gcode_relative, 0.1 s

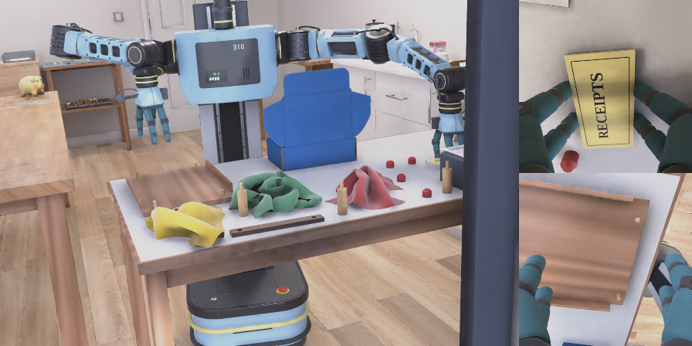R 399 -238 141, 0 0 -100, -93 -36 0, 112, tips 19 -66 131, 19 66 131, -19 66 131, -19 -66 131. L 505 563 15, 0 0 -100, 100 -1 0, 52, tips 19 31 131, 19 -36 131, -19 -33 131, -19 35 131. Base. Camera 2062 -114 491, -96 9 -28, 12 99 -7

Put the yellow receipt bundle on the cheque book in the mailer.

T2 G91 G1 X-1.3 Y-0.2 Z5.3 A0.0 B0.0 C0.0 S36.7
